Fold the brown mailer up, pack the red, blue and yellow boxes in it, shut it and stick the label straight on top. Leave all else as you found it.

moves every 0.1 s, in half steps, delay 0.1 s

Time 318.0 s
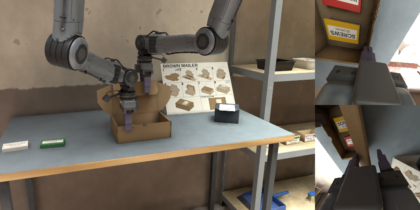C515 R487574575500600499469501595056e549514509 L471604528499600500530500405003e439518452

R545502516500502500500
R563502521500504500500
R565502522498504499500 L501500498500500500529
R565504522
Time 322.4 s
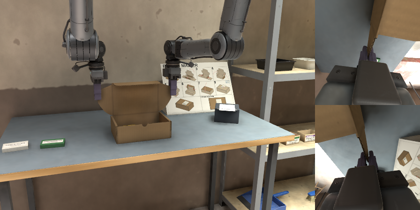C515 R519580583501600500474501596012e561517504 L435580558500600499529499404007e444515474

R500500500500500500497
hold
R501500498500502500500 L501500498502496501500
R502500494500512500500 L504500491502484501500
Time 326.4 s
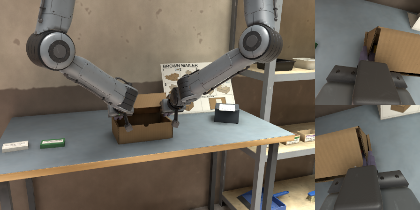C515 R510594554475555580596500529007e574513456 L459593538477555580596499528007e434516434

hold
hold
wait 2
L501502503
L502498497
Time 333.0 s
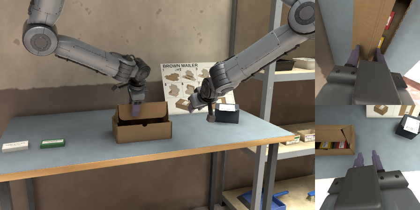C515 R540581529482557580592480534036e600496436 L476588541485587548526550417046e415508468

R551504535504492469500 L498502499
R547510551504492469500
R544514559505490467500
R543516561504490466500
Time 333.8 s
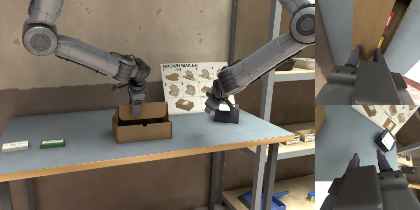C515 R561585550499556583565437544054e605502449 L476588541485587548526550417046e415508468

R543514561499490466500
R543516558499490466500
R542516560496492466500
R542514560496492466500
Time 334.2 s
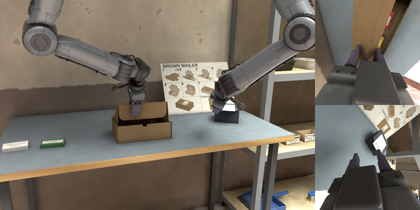C515 R571588563508556583542423548054e606506459 L476588541485587548526550417046e415508468

R543514561496492466500
R544514559495492465500
R538512555496492473500
R530512545
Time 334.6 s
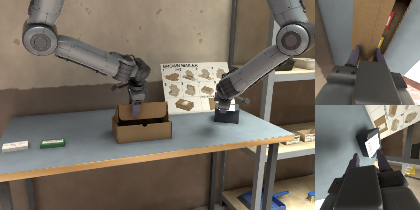C515 R581591577517555582517417552054e605510471 L476588541485587548526550417046e415508468

R521508529499500497500
hold
hold
hold
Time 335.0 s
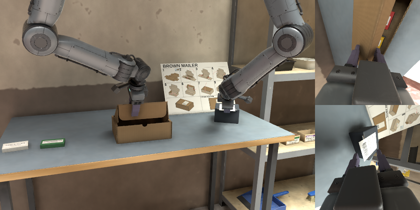C515 R586593584519554582512416553054e606511476 L476588541485587548526550417046e415508468

hold
R504508512 L499514497512504503500
R508516524 L499528494526506508500
R509518530 L498530496529504510500
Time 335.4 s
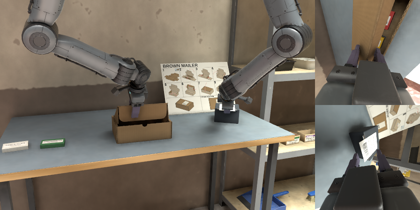C515 R586594586519554582512416553054e605511477 L476590540485583553523556420046e414507470

R509518526500500500460 L501524496523502506500
R505510513500500500460 L502514494500500500500
R501502503499500502460 L502504494476500493503
L502500494465500491500
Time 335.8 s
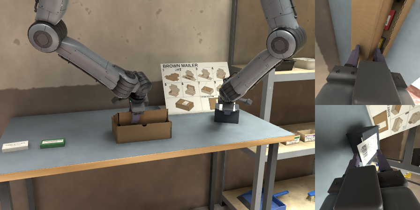C515 R587597590519554582512416553053e603512482 L476594539483578560521562424046e417507476

R502500501500500500460 L503498492463500490512
R502500501500500500469 L504500491463500490500
R500500500 L505502486463500490520
L504506483463500490500
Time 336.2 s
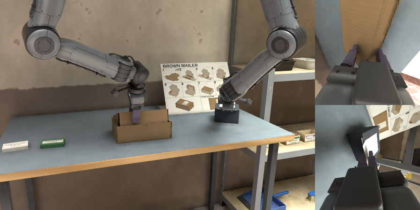C515 R587597590519555582513416553003e604512482 L477593538490593536525538411065e417510463

L502510482463500490500
L501516484463500490500
L502518489465500491500
L503522492473500494500
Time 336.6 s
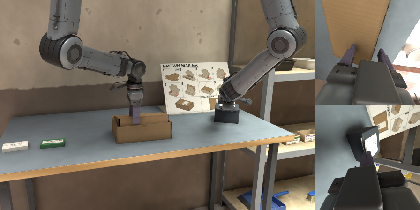C515 R587597590519554582513416553000e603512482 L477595534497599510527510404068e435517454

L502524494485500497500
L501518496494500498500
R500498500 L498512496
R502482504
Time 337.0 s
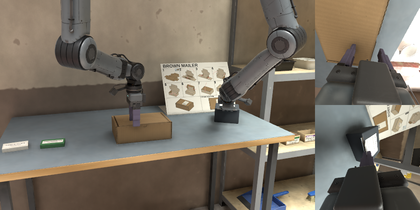C515 R587597590519555582513416553000e603512482 L478599534500600500527500404069e444519456

R503462509 L499498497500500500460
R503454514 L499470502
R503452514 L496442509
R498440506 L484444520
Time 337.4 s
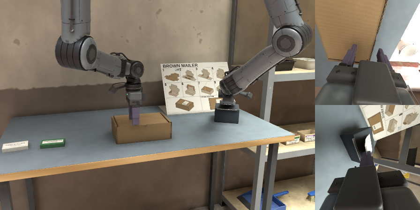C515 R588589592519555581513416553000e607510481 L477595533500600500527500404056e445519455

R489430498 L470462533
R464446485500496500500 L457476548
R439470476500492500500 L448484559
R420488468498490499500 L443486563
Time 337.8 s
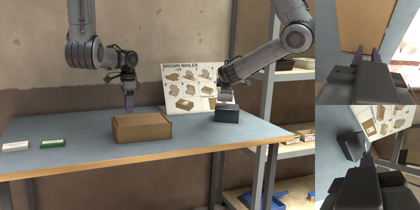C515 R583576591517555582512417554000e612507478 L470587542501600500527500404029e449519457

R409498460498486499500 L444488561
R404502459500484500500 L454490551
R404504459500484500500 L468494536
R404504459500484500500 L483498518
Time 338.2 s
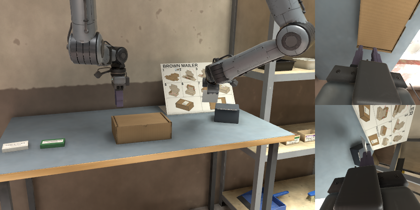C515 R562576582508556583505417556000e607510474 L459585554500600500527500404029e448517468

R404504459500484500500 L494498505
R405504458500484500500
R404504459500484500500
R403504458500482500500
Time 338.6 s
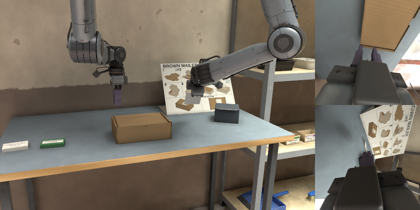C515 R541577573498556583498417556000e599513471 L457585555500600500527500404029e448517470

R403504458502482501500
R405504458502484501500
R404504459500484500500
R403502461500484500500
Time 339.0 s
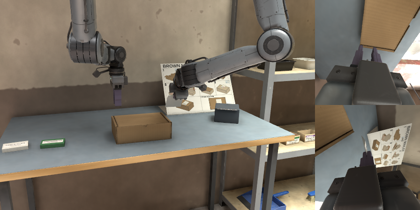C515 R520577563487555582491417555000e590515469 L457585555500600500527500404029e448517470

R404504459502484501500
R404504457502486501500
R407502459500490500500
R425502468
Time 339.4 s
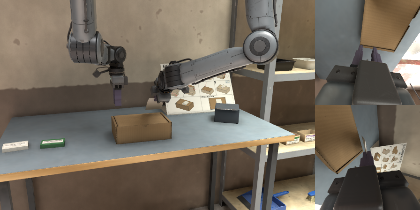C515 R498578554478555581486416553000e579517468 L457585555500600500527500404029e448517470

R448502477
R473500489
R492500497
hold
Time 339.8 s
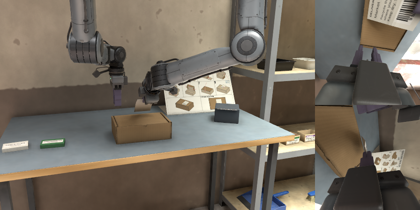C515 R488578550478555581485416553000e569517467 L457585555500600500527500404029e448517470

hold
hold
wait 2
R502502501
hold
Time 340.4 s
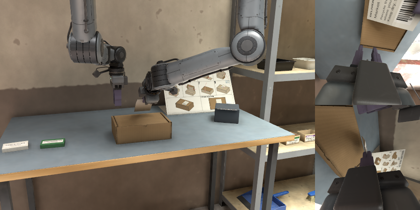C515 R488578550478555581485416553000e569517467 L457585555500600500527500404029e448517470

hold
hold
R499514494 L544508503
R498530489 L579512505
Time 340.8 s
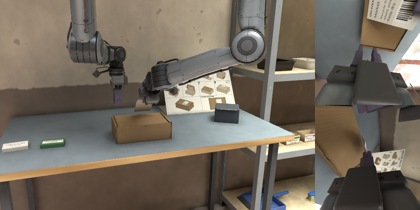C515 R488579550478555581485416553000e569517467 L458585555500600500527500404029e448517470

R504536483 L560508504
R505536479 L523504501
R503538478 L539508500
R505542482 L573516503
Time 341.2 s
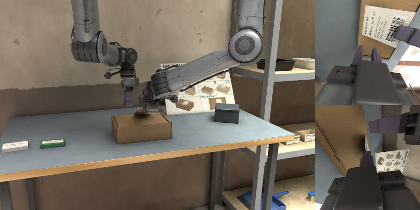C515 R489587546478555581485416553000e568517466 L470587556500600500527500404029e450516472

R509544487 L576530506500500500500
R503540488 L555542504
R500524490 L533548498
L519544496
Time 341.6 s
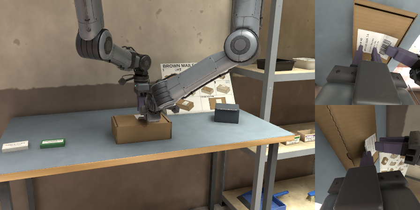C515 R490596543478555581485416553000e565517467 L485595557500600500527500404029e452514478

L508532496
R500500500500500500514 L499516494
L497512493
R500498500
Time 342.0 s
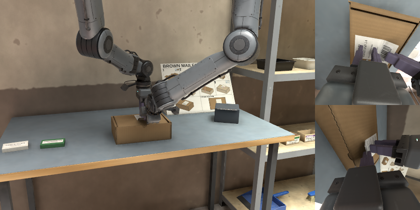C515 R490596543478555581485416552000e564517467 L486599556500600500527500404028e452514480

hold
R502494494
R507480468
R516464441 L499510494
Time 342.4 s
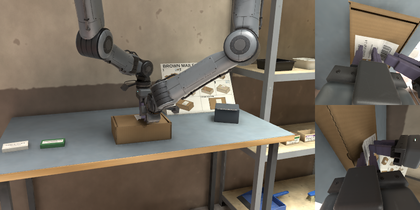C515 R490595542478554581485416552014e565517467 L486599556500600500527500404028e452514480

R520456431 L499494497
R518458437e541486465 L502478494
R511474462e525490481 L510474471
R504492491 L517488444
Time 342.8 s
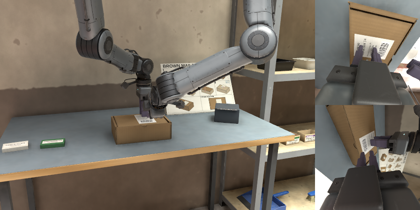C515 R494586528477555580485416553014e573514457 L487596555500600500527500404029e453514479

L512506447
R500500500 L505516475
L501518496
L500518500
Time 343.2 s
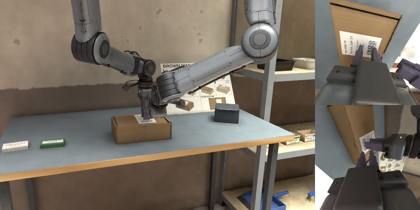C515 R494586528478555581485416553014e574514457 L489598546500600500527500404029e451517470

L498516496
L499512494
hold
L499510494
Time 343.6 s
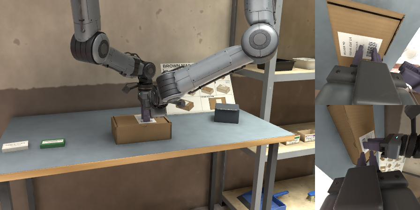C515 R494586528478555581485416552014e574514457 L489600546500600501527501404028e451516471

hold
hold
R538492490500500500540 L497474493497500501540
R579486479500500500540 L492440490497500501540
R597486474500498500540 L481432485498500499540
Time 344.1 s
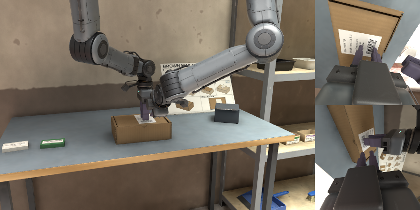C515 R500585526478555581485416553014e577513456 L488595546499600500527500404029e451517469

R589484479500500500540 L458444476498500499540
R567486483500500500540 L432456468500500500528
R548492487500500500533 L422462462
R526496494 L418464457
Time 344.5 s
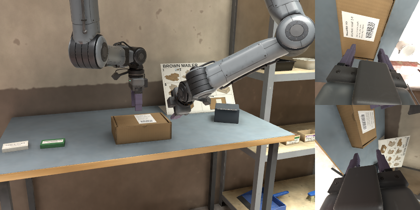C515 R518581522477555580485416553059e595508453 L477584540500600500527500404068e452519458

L420466458
L433474467
L451480476
L475490488
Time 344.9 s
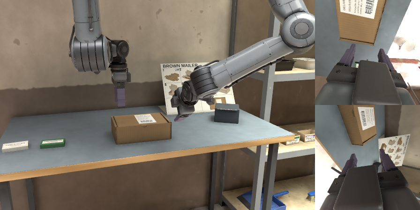C515 R520581521477555580485416553070e598506453 L462577532500600500527500404070e457519446

L492498494
hold
hold
hold
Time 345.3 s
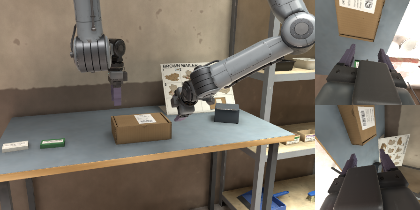C515 R520581521477555580485416553070e598506453 L460576531500600500527500404070e458519445

hold
hold
hold
hold
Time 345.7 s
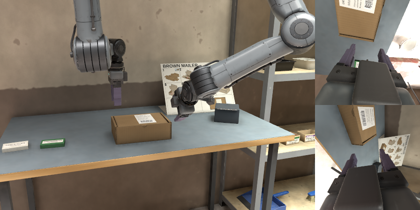C515 R520581521477555580485416553070e598506453 L460576531500600500527500404070e458519445

hold
hold
hold
hold
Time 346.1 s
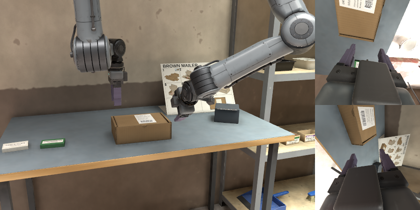C515 R520581521477555580485416553070e598506453 L460576531500600500527500404070e458519445

done
